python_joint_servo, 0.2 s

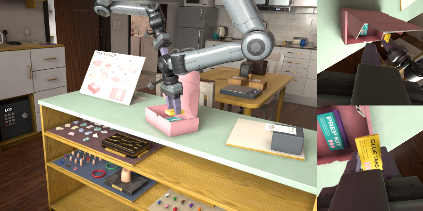R joints 22 34 -116 117 26 -84 99, 99 -89 123, 19 -5 -98, -23 -97 0, 43. L joints 30 59 -60 131 -65 -13 130, 251 125 296, -12 -52 -85, -20 -82 53, 0. Torso joints 647. Base. Camera -761 -889 509, 66 69 -30, 73 -68 4
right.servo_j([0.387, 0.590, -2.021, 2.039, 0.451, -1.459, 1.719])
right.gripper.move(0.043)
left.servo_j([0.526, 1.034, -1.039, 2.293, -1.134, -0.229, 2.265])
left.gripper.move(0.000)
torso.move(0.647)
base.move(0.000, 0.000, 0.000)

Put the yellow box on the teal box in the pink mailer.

right.servo_j([0.285, 0.506, -1.837, 1.964, 0.402, -1.483, 1.629])
right.gripper.move(0.033)
left.servo_j([0.603, 0.880, -1.056, 2.280, -1.229, -0.282, 2.404])
